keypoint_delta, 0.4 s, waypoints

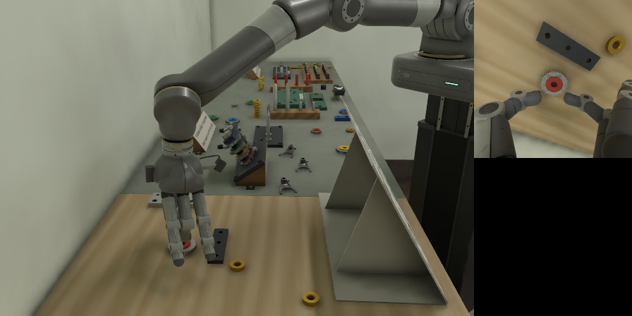R -137 506 830, -6 100 -3, 36 0 -93, 37, tips 0 -31 158, 30 123 158, 0 29 160, -30 123 159. Base. Camera 552, -1 38 92, 100 3 0

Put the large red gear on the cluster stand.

R504531499499500505502500496t500500500i500502499m500500500r500502498 B500500500
